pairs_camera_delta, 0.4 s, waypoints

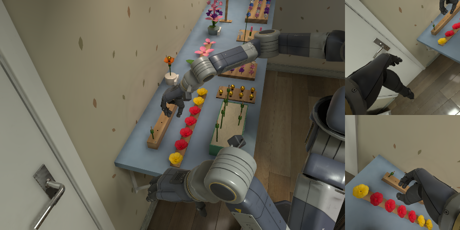R 5 -5 1029, 8 73 68, -95 -16 28, 20, tips 15 29 125, 23 64 125, 6 64 125, -10 40 66, -21 39 59. L 19 198 619, 7 73 68, 84 33 -43, 96, tips 15 12 123, 21 -106 124, 4 -106 125, -13 -107 122, -28 -104 102. Base. Camera 872, -6 -73 -69

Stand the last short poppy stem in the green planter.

R: position x=-92 y=+38 z=+26 rotation rx=+0.3 ry=-0.4 rz=+0.5 grip=+1 thumb thumb_x=+0 thumb_y=-1 thumb_z=+0 index index_x=+0 index_y=-1 index_z=+0 middle middle_x=+0 middle_y=+0 middle_z=+0 ring ring_x=+0 ring_y=+0 ring_z=+0 little little_x=+0 little_y=+0 little_z=+0 | L: position x=+0 y=+0 z=+0 rotation rx=+0.1 ry=+0.0 rz=+0.0
